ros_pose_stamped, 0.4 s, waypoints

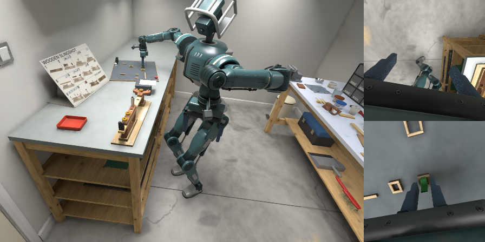R 206 -730 49, 1 0 -100, -25 -97 -1, 25. L 353 535 268, -1 0 -100, 71 -71 -1, 110. Base. Camera 678 961 690, -40 -71 -58, -90 42 10
right_pose: {position: {x: 0.2056, y: -0.7295, z: 0.0488}, orientation: {x: -0.992, y: 0.126, z: -0.007, w: 0.002}}
right_gripper: {position: 0.0249}
left_pose: {position: {x: 0.3526, y: 0.5353, z: 0.2677}, orientation: {x: -0.924, y: -0.382, z: 0.003, w: 0.004}}
left_gripper: {position: 0.1100}
base: {forward: 0.0000, left: 0.0000, turn_left: 0.000}

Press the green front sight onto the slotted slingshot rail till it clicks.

right_pose: {position: {x: 0.2051, y: -0.7299, z: 0.0365}, orientation: {x: -0.992, y: 0.127, z: -0.007, w: 0.002}}
